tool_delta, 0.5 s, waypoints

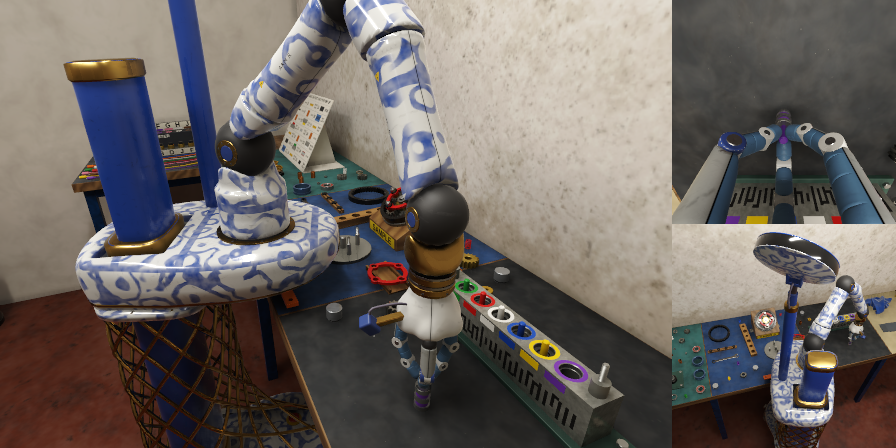R 112 443 442, -1 100 0, 16 0 99, 6, tips 0 -11 147, 9 5 147, -10 5 147. Base. Camera 509, -2 41 91, 100 4 0

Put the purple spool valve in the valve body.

R499500487500500500494t500507496i491495495m510494494 B500500500
